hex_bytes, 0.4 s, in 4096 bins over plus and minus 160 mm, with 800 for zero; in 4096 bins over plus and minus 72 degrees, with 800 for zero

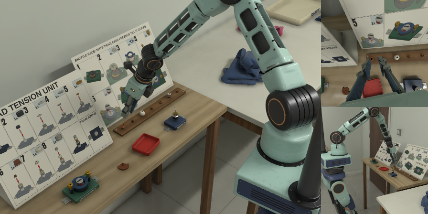R -122 940 1244, -33 92 20, 52 0 86, 28. Base. Camera 1035, 0 60 80, 100 0 0

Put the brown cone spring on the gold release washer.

80C76898D7F47FE808CC3800800800
